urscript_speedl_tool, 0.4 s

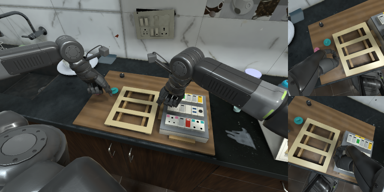R 51 423 334, -41 82 -40, 31 53 79, 0, tips 33 78 95, 29 110 121, 5 40 64, -10 38 59, -22 38 55. L -178 420 390, 18 82 -55, -8 -54 -84, 0, tips 35 -81 94, 29 -115 119, 6 -40 69, -10 -36 68, -25 -36 67. Base. Head 38 44. Camera 537, -1 72 70, 100 2 0

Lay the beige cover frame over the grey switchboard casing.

speedl(in_tool([-0.002, 0.004, 0.006, 0.01, 0.03, 0.01]), a=5) # right
rq_move(255) # right
set_thumb([0.000, 0.000, 0.000]) # right
set_index([0.000, 0.000, 0.000]) # right
set_middle([0.000, 0.000, 0.000]) # right
set_ring([0.000, 0.000, 0.000]) # right
set_little([0.000, 0.000, 0.000]) # right
speedl(in_tool([-0.003, -0.002, 0.004, 0.00, 0.00, 0.00]), a=5) # left
rq_move(255) # left
set_thumb([0.001, 0.008, 0.002]) # left
set_index([-0.001, 0.010, 0.006]) # left
set_middle([0.000, 0.000, -0.004]) # left
set_ring([0.000, -0.003, -0.008]) # left
set_little([0.004, -0.001, -0.002]) # left
set_base([0.000, 0.000, 0.000])
set_head([0.00, 0.00])
